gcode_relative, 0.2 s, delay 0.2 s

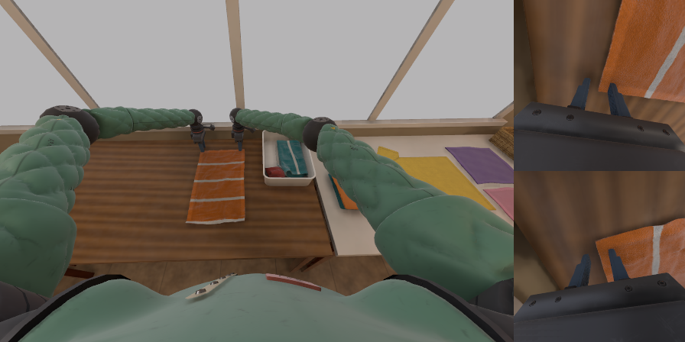R 917 107 28, -12 0 -99, -99 -3 12, 34. L 906 339 28, -11 -1 -99, -99 -3 11, 34. Base. Head 0 52. Camera 145 5 794, 61 0 -80, 0 -100 0

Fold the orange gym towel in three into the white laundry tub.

T1 G91 G1 X0.4 Y-0.1 Z10.3 A-0.1 B-1.9 C0.0 S44.5
T2 G91 G1 X-0.4 Y-1.3 Z9.7 A-0.3 B-2.1 C0.0 S43.6
